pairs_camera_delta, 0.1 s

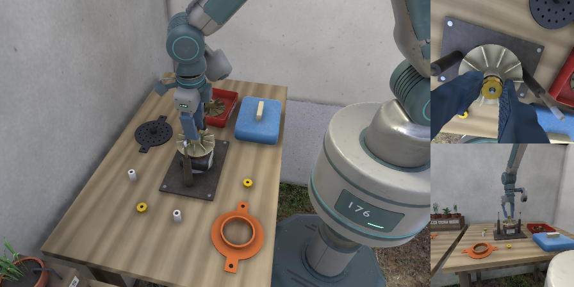R -50 -46 741, 3 64 77, 24 -75 62, 26. Base. Camera 620, 0 -72 -69

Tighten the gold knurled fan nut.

position x=+1 y=+0 z=+0 rotation rx=-0.3 ry=+1.3 rz=+1.5 grip=-26 | base forward=+0 left=+0 turn_left=+0.0
